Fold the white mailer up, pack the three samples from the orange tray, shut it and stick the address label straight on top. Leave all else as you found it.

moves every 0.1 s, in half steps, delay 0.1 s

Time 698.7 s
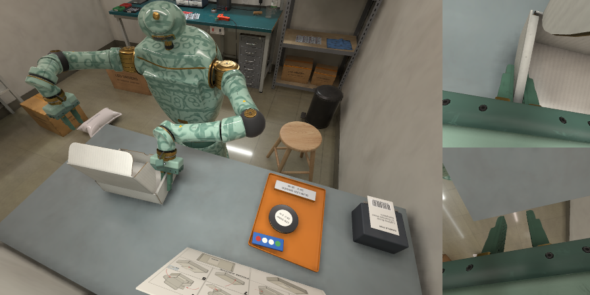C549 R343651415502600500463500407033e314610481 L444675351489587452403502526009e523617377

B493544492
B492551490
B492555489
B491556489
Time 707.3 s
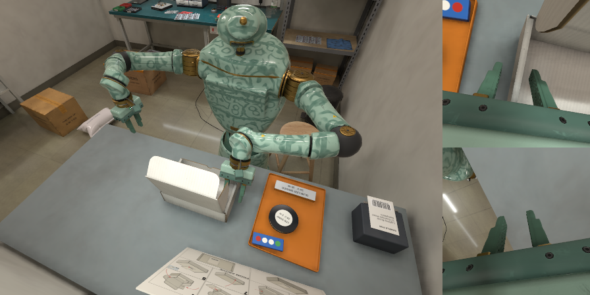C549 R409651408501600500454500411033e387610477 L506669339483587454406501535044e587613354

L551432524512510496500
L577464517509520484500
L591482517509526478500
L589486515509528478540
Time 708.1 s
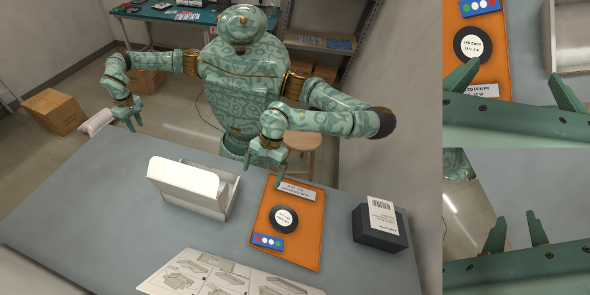C549 R409651408501600499454500411033e387611477 L529652345486595472430510570110e610607363

L513504484504560486500
L511504484504560488500
L511506484504560488500
L511506484502560488500
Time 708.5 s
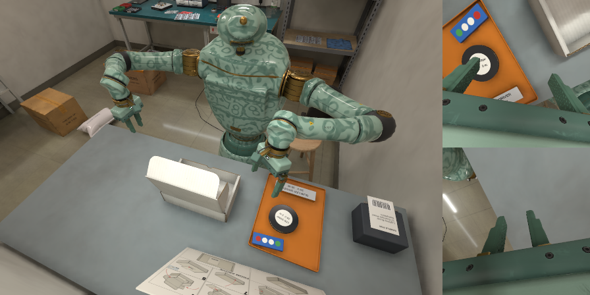C549 R409651408501600499454500411033e387610477 L532653342485597482468512594110e612611363

L511504484502560488500
L511504484504560486500
L511504484504560486500
L511506484504560488500
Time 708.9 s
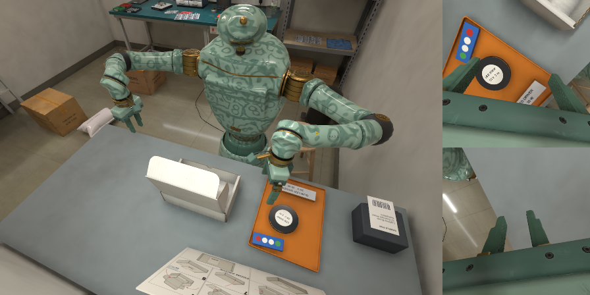C549 R409651408501600499454500411033e387610477 L534654338488599490508511599110e610612362

L513506484502560488500
L513504484502558488500
L511504484504558488500
L517510479504556488500
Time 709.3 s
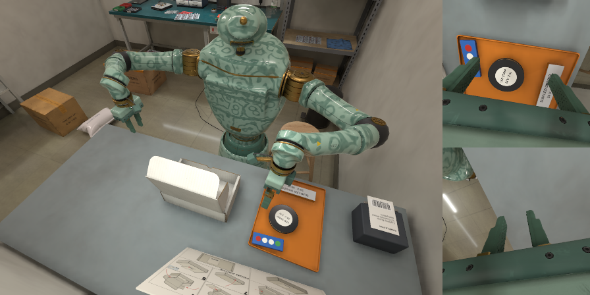C549 R409651408501600499454500411033e387610477 L536656335494600497550506586110e608614361

L547534460502536492500
L574552445
L561540460
L526514485
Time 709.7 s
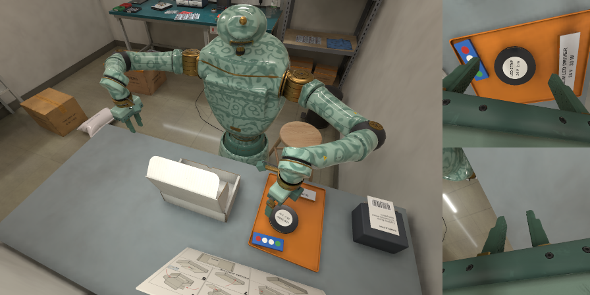C549 R409651408501600499454500411033e387610477 L545662327500600501572500570110e609619361

hold
hold
L504536496
L506570492
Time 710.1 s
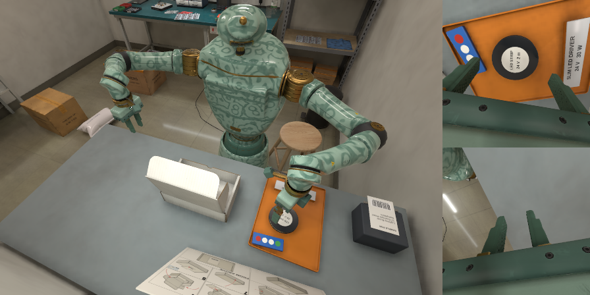C549 R409651408501600499454500411033e387610477 L548665325499600500571500570110e611621362

L506572494
L502550498498500500500
L500530502
L500518502
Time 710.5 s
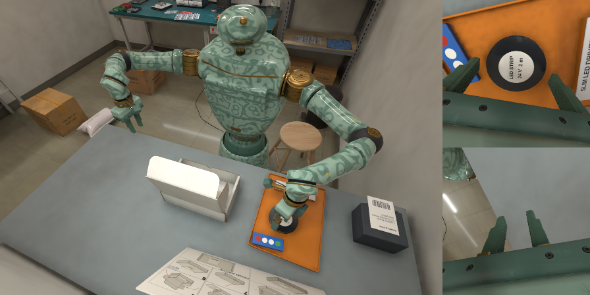C549 R409651408501600500454500411033e387610477 L549678324500600500571500570110e611626363

L500514502
L500514502
hold
hold
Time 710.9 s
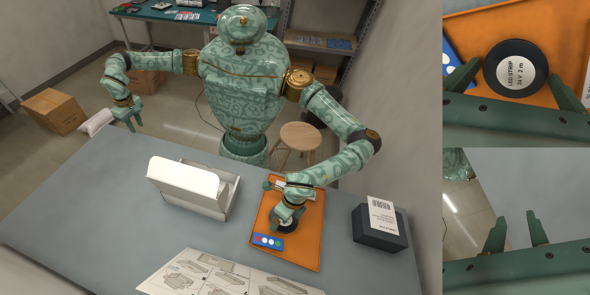C549 R409651408501600499454500411033e387610477 L549682324500600500571500570110e611628363

hold
L502500500500500500478
hold
L500498500
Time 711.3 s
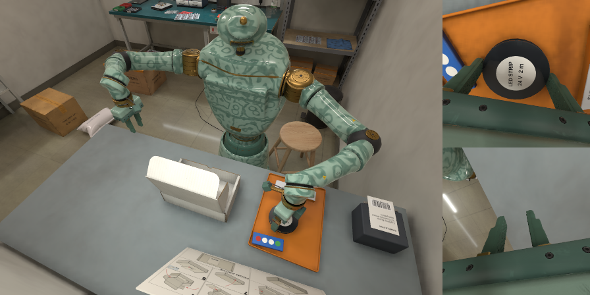C549 R409651408501600499454500411033e387610477 L549682324500600500571500570099e611628363

L500498502
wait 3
L500488500
L500470500
L500440502
